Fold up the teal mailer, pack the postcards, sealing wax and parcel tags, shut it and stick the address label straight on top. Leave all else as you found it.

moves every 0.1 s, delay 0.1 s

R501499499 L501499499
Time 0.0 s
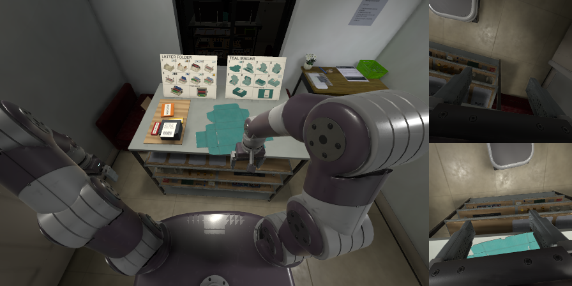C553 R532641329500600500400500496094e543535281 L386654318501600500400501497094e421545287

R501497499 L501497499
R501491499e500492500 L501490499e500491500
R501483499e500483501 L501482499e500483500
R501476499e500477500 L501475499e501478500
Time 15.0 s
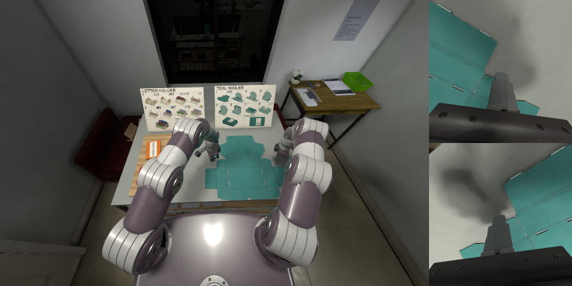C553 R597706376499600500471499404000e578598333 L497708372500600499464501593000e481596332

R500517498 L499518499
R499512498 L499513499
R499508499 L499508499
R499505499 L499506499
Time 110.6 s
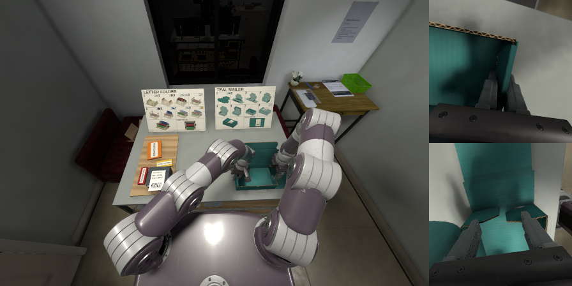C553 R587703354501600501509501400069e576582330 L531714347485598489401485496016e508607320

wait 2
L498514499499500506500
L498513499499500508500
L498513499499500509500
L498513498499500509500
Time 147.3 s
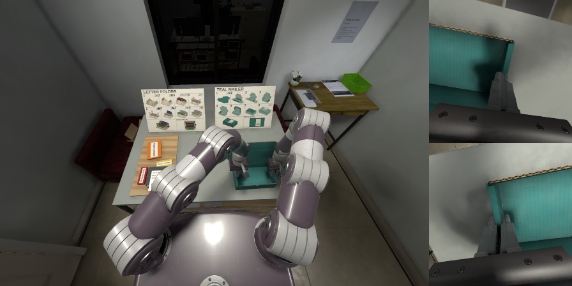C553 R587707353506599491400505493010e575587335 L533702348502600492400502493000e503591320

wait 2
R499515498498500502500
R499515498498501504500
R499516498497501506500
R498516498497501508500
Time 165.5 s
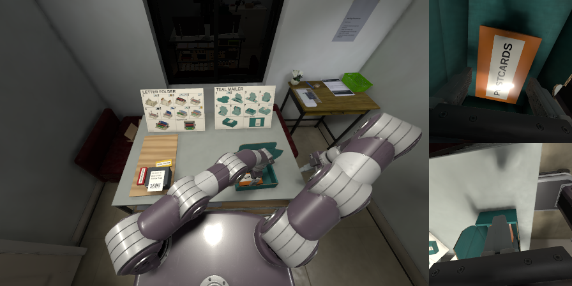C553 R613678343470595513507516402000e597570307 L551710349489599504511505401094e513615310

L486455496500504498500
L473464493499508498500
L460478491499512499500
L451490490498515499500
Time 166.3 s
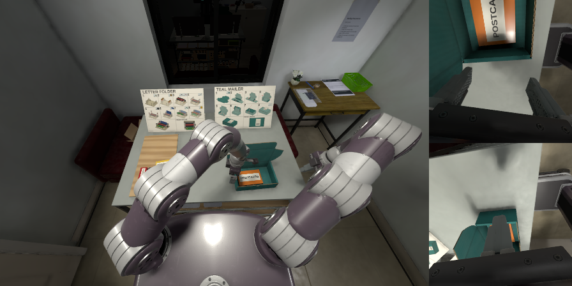C553 R613678343470594513507516402000e597570307 L522692343497600504480503402094e499578311

L445497493498517500500
L445498494498517500495
L445499497499516500500
L445499499499516500493
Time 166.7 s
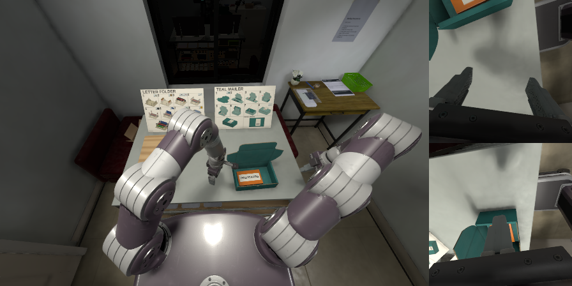C553 R613678343470594513507516402000e597570307 L500691341500600502456502410089e486571314

L445499501499516500500
L445500503500515500495
L444501504500515501500
L444501505500516501496
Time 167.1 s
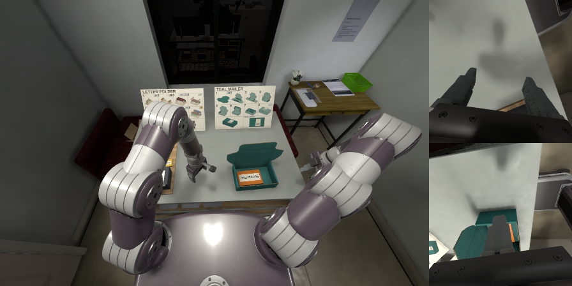C553 R613678343470594513507516402000e597570307 L477691342501600501437502422080e471568318

L444500506500516501500
L444501505500515501495
L444501505500515501500
L444501505500515501496
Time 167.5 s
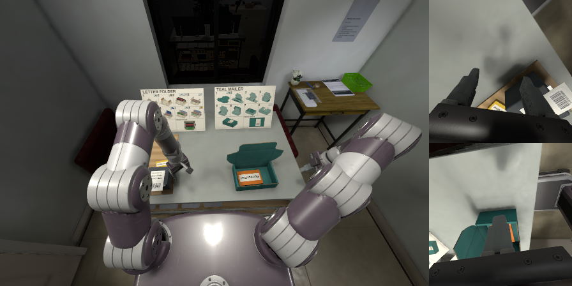C553 R613678343470595513507516402000e598570307 L455691344502600501421502439071e455568320

L444501505500515501500
L444501505500516501495
L444501506500516502500
L444501506501515502496
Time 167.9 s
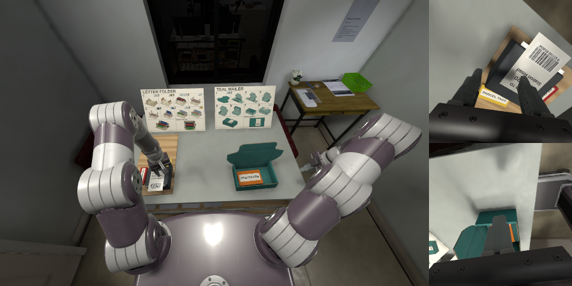C553 R613678343470595513507516402000e598570307 L432692347502600500409502458062e439570320

L444500506501515501500
L445500505500515501495
L445501505500515501500
L447501505500515501500
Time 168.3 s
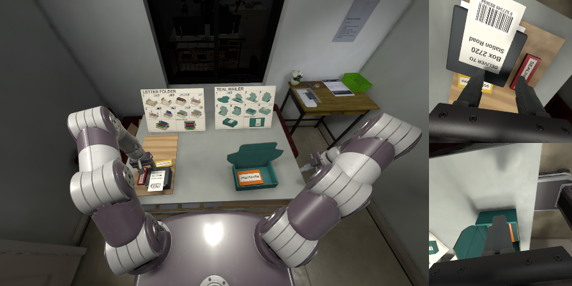C553 R613678343470595513507516402000e598570307 L409692349502600500402502479053e425573319

L458500504500512501500
L471500502500508501500
L486500501500504501500
L495499500
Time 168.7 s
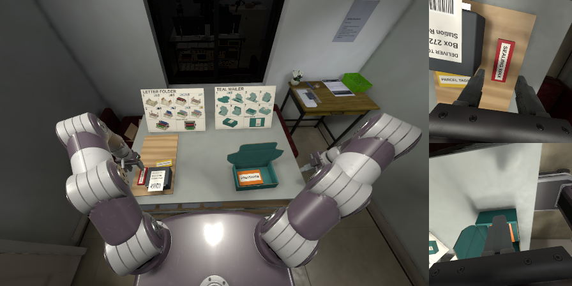C553 R613678343470595513507516402000e598570307 L394693351502600500400502494053e415578317

hold
hold
hold
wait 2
L501500500
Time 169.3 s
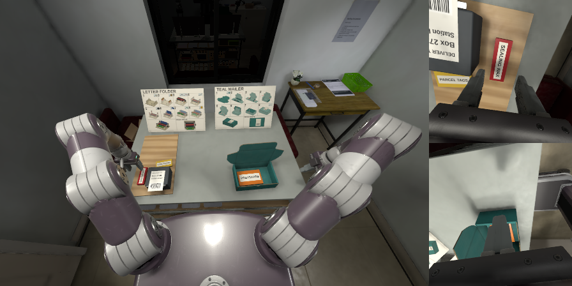C553 R613678343470595513507516402000e598570307 L394693351501600500400501495053e415578317

hold
hold
hold
L500506499
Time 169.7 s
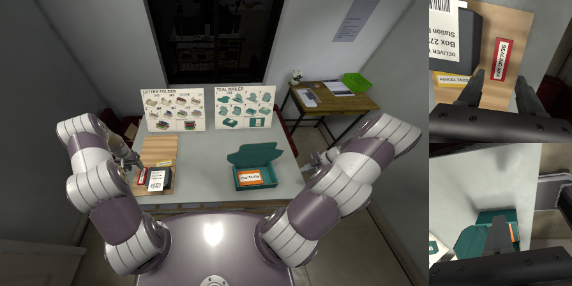C553 R613678343470595513507516402000e598570307 L394693351501600500400501494053e415578317

L500514499
L500527499500499500500
L500536500
L501536500
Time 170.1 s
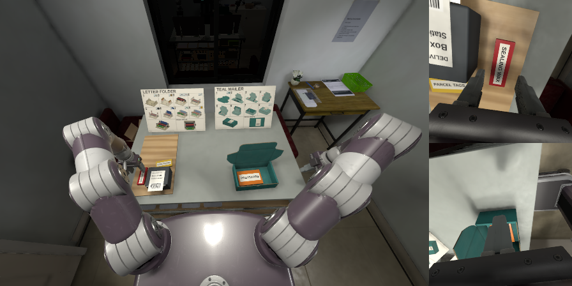C553 R613678343470595513507516402000e598570307 L394701352501600500400501494053e414583319

L501531500
L500523499
L500516499
L500510499
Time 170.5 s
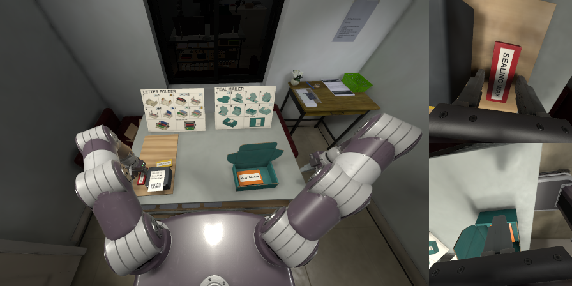C553 R613678343470595513507516402000e598570307 L394714352501600500400501494053e412595322

L500506499
hold
hold
L499500499500499500481
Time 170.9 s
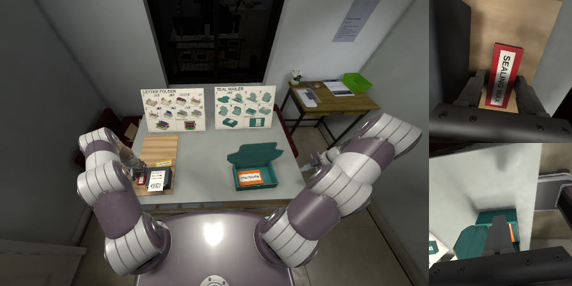C553 R613678343470595513507516402000e598570307 L395716352501600500400501494053e412598323

hold
L500499499
hold
hold
L500499499501500500493
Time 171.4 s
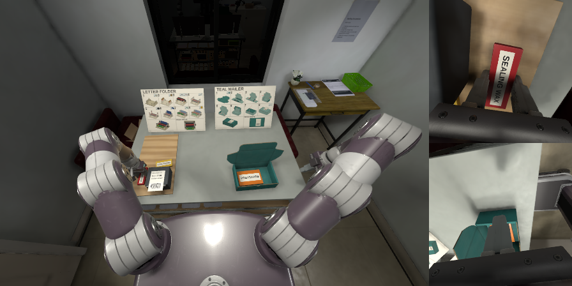C553 R613678343470595513507516402000e598570307 L394716352501600500400501493039e412598323

L500499499501500500504
L500499499500500500500
hold
hold
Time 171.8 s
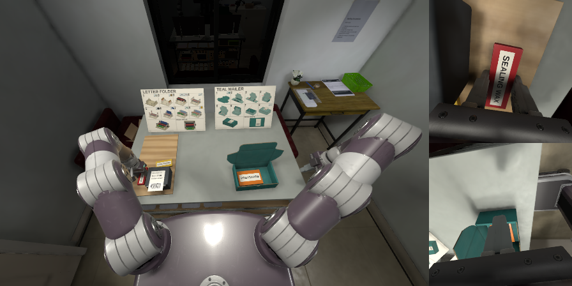C553 R613678343470595513507516402000e598570307 L395716352501600500400501493039e412598323

hold
L499491499
L499480499
L500466499
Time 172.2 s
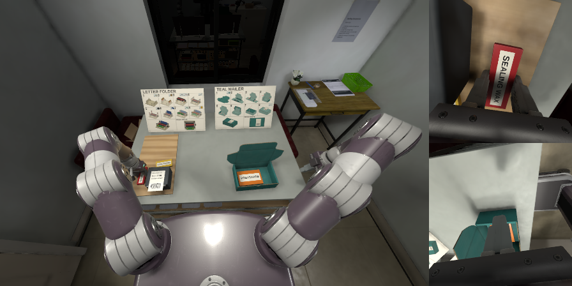C553 R613678343470595513507516402000e598570307 L394714352501600500400501493039e412597322

L500454499
L500447499
L503449498
L518463496
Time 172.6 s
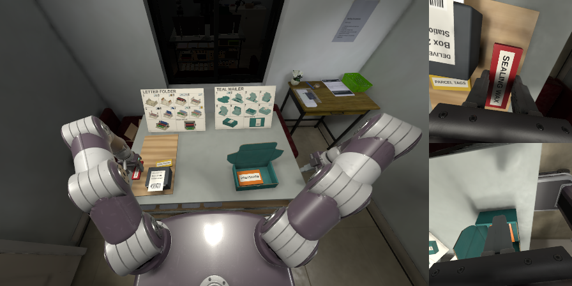C553 R613678343470595513507516402000e598570307 L394695352501600501400501493039e414582319

L534478493
L545491491
L551498491
L553501490
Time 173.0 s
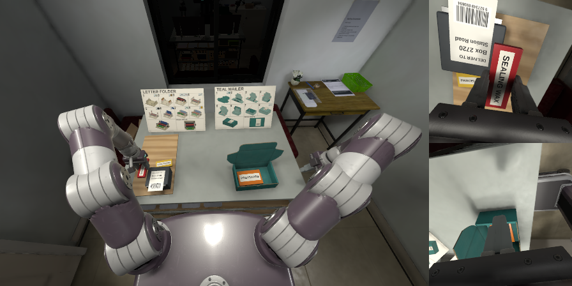C553 R613678343470595513507516402000e598570307 L409687349500600500400500493039e423570316

L553501490500499499500
L552501490
L552501489
L552501489
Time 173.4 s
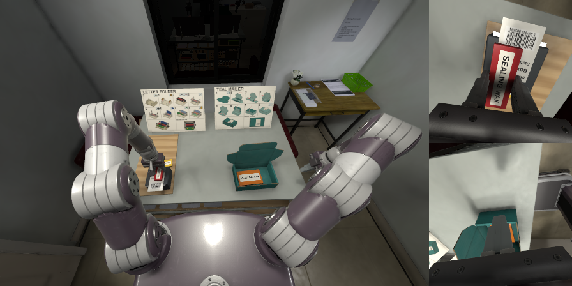C553 R613678343470595513507516402000e598570307 L431688345500600500400500492039e436567317

L552501490
L553501490
L553501490
L553501490500499498500
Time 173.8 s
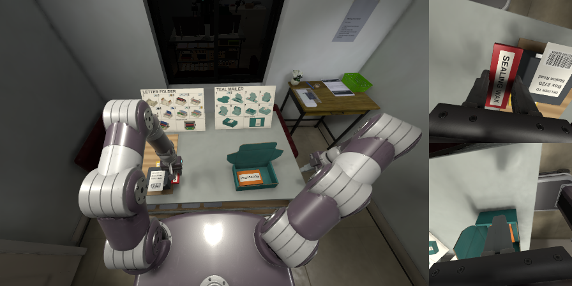C553 R613678343470595513507516402000e598570307 L453688341500600500400500492039e451565317

L552501490
L552501490
L553501490
L552501491
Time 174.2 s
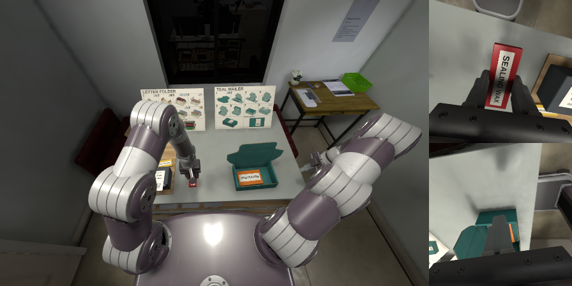C553 R613678343470595513507516402000e598570307 L475689337500600500400500491039e466565315

L553501493
L553502495500499499500
L553503498
L554503501
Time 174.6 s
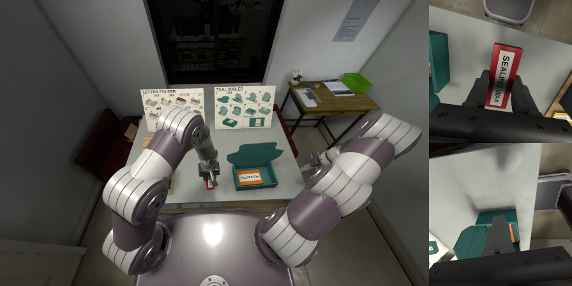C553 R613678343470595513507516402000e597570307 L497690335500600500400500490039e481567312

L553504504
L552504507500499498500
L552504510
L551505512
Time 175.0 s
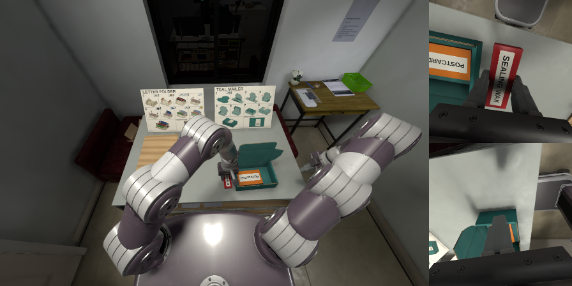C553 R613678343470595513507516402000e597570307 L519692338501600500401501489039e493574310

L551505513
L551505513500499499500
L551505512
L551505512501499498500
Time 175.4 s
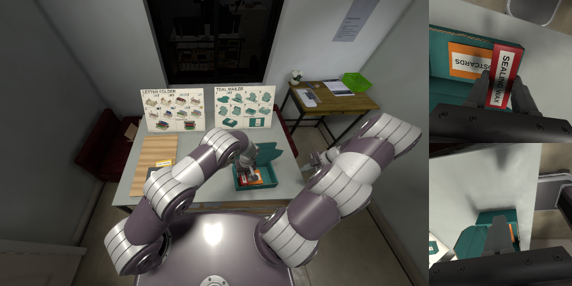C553 R613678343470595513507516402000e597570307 L541694344501600500401501488039e504585310

L547505512
L537504509
L525502506
L512500503
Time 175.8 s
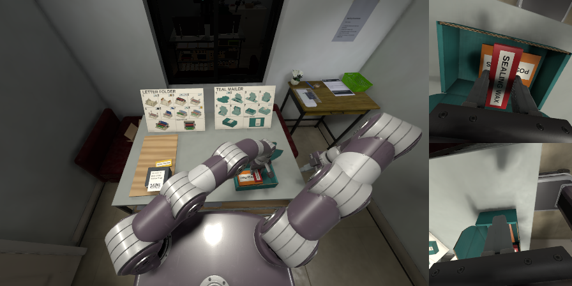C553 R612678343470595513507516402000e597569307 L559696348502600500401502488039e511600310

L503500500
hold
hold
hold
hold
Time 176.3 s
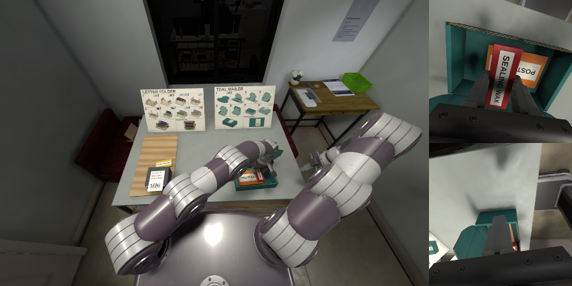C553 R613678343470595513507516402000e597569307 L561697349502600501401502488039e513604310

hold
L498498499
hold
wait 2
L499505502501501499500
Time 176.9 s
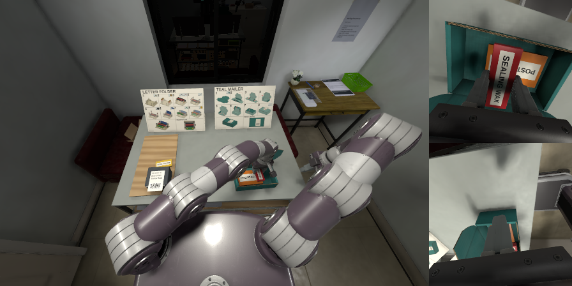C553 R613678343470595513507516402000e597570307 L561697349502600501401502488039e513604310

L499513506501502499500
L499526505
L500536501
L500531499501500499500
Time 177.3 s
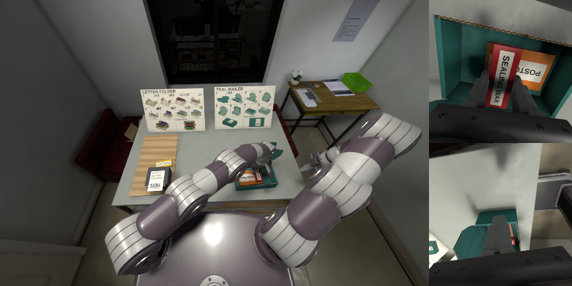C553 R613678343470595513507516402000e597570307 L561705351503600501401503489039e512611311

L500519499
L499510498
L498506498
L499502499
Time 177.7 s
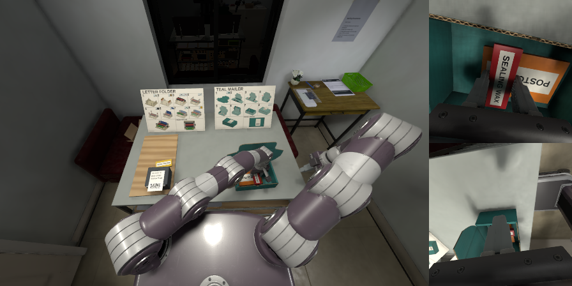C553 R613678343470595513507516402000e597570307 L561713351503600502401504490039e512621311

L499500499500500500510
hold
hold
hold
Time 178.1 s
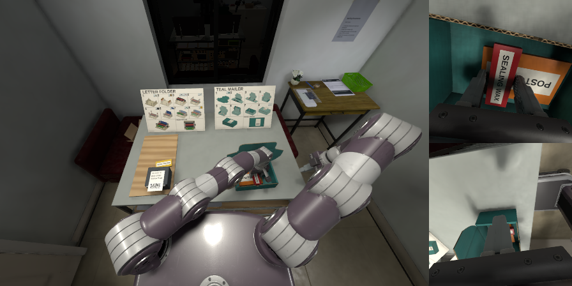C553 R613678343470595513507516402000e597570307 L561714351503600502401503490049e512623311

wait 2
L498491498
L497481498
L495466497
L489458495500501500500
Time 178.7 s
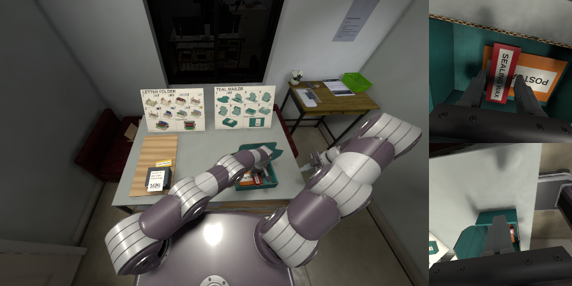C553 R613678343470595513507516402000e597570307 L561710351503600502401504490049e512618311

L479459493500503500500
L467468492500506501500
L457480491499510501500
L450491491499512501500
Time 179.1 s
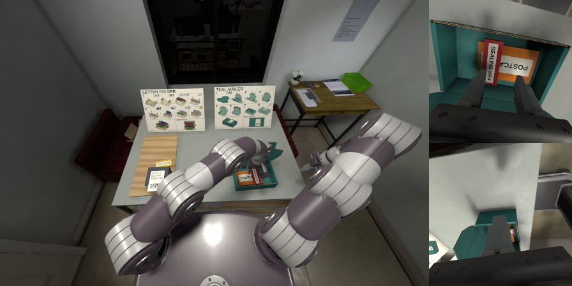C553 R612678343470594513507516402000e597570307 L553695349504600502400504494049e509595311

L447496491499513502500
L447497491500513502500
L448497491500513502500
L447497491500513502500
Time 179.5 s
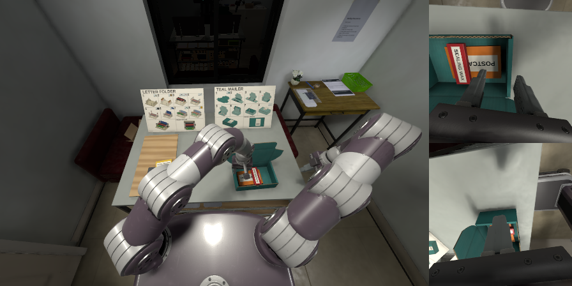C553 R613678343470595513507516402000e597570307 L532692345503600501401503512049e499581312

L447497493499514502500
L446498496499515501500
L446498500500515501500
L446499503500515501503
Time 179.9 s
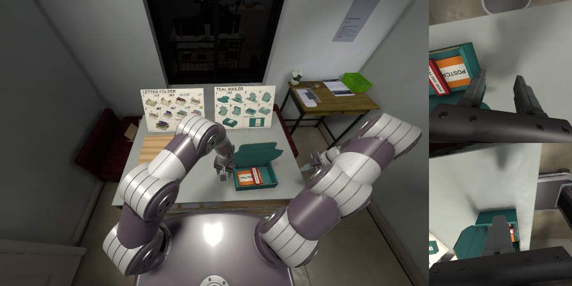C553 R613678343470594513507516402000e597570307 L511691343503600500405502532049e488574313

L447499507500515502500
L448500510500516502500
L449500514500517501500
L449501517500517501503
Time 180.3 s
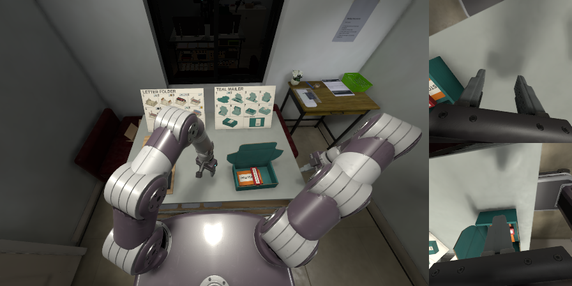C553 R613678343470595513507516402000e597570307 L489691346502600500415502552052e476571317

L450501519500516501500
L450501519500516501500
L450501519501516501500
L450501519501516501504
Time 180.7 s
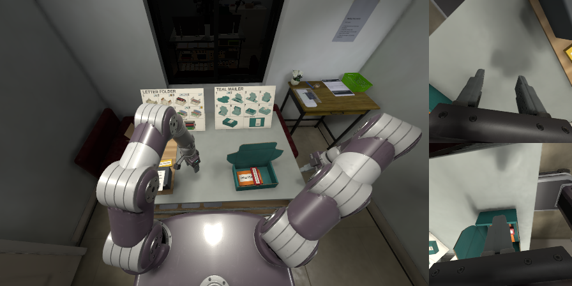C553 R613678343470595513507516402000e598570307 L469691353502600499430502571055e462572322

L450501519500517501500
L450500520500517501500
L450500520501517501500
L451501519501516501503
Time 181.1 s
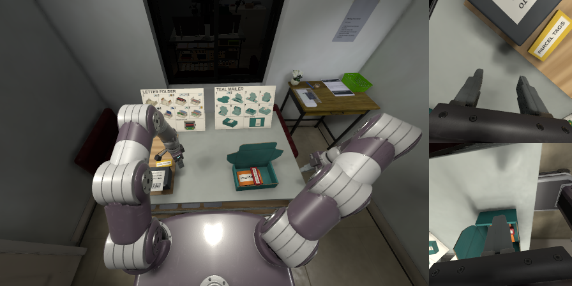C553 R613678343470595513507516402000e598570307 L449692362502600498449502586059e449575325

L451501519501516501500
L453501518500516501500
L463501514500512501500
L474501509501508501500
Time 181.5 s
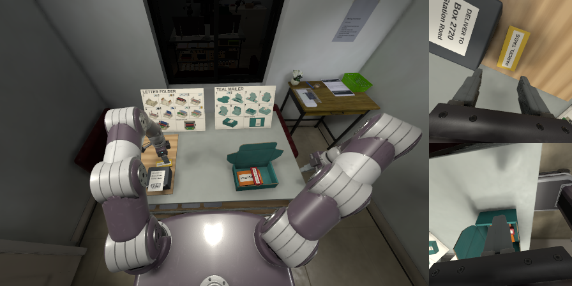C553 R613678343470595513507516402000e598570307 L429692370501600499471502596062e437581328

L487500504501504501500
L495499501
hold
hold
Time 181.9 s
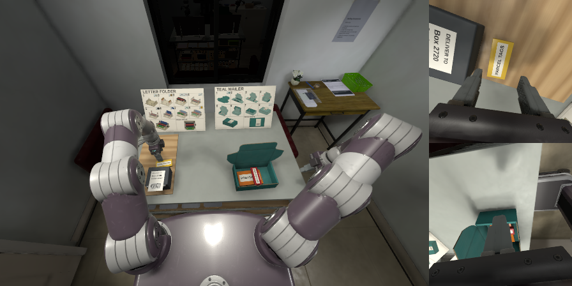C553 R613678343470595513507516402000e598570307 L423693373501600499478501597062e434583328

hold
hold
L500506499
L501514498500500500494
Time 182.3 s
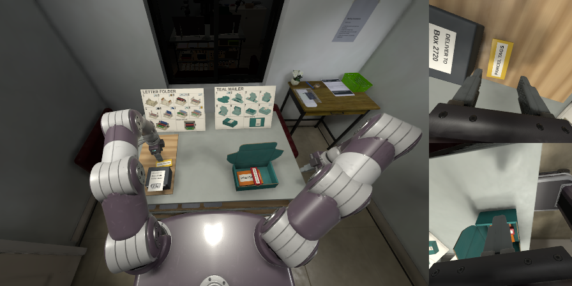C553 R613678343470595513507516402000e598570307 L423693373500600499478501597062e434583328

L503527498
L504536498500501500494
L503536498
L501530498
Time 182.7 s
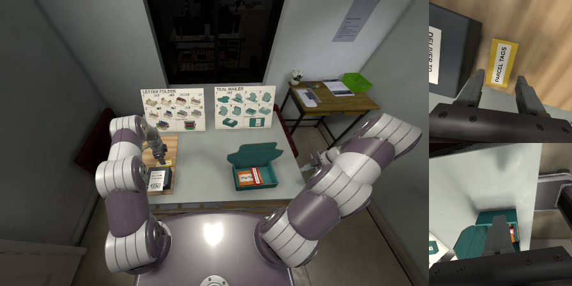C553 R613678343470595513507516402000e598570307 L424705372500600498478502598054e434591331

L500523498
L500516499
L500510499
L500506499
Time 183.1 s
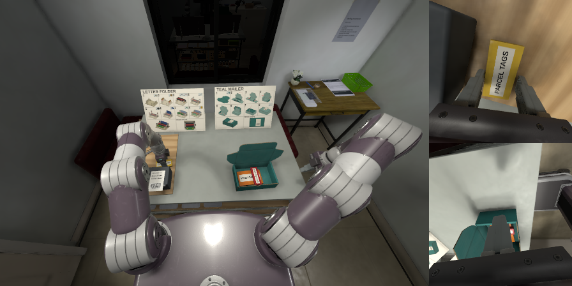C553 R613678343470595513507516402000e598570307 L425715372500600498479502598054e434600333

L499503499
hold
hold
L499499499500500500490
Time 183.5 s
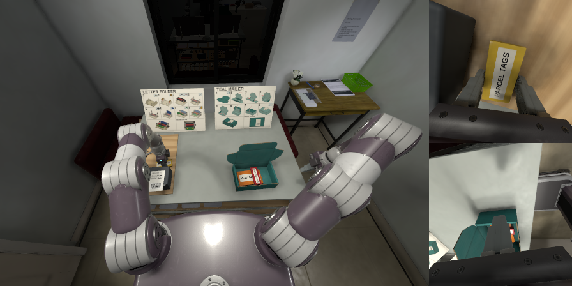C553 R613678343470595513507516402000e598570307 L424716372500600499479501598054e434602333

hold
hold
L500499499
L500499499501500500494
hold
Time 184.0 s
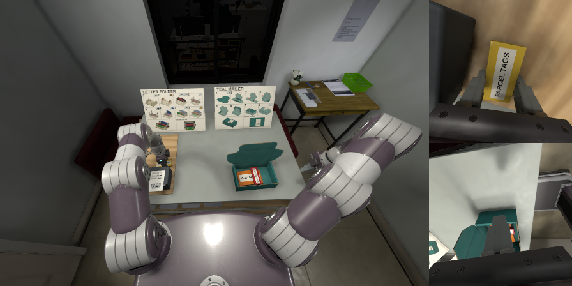C553 R613678343470595513507516402000e598570307 L425716372500600499478501598048e434602333

hold
L499490499
L499479499
L499464499
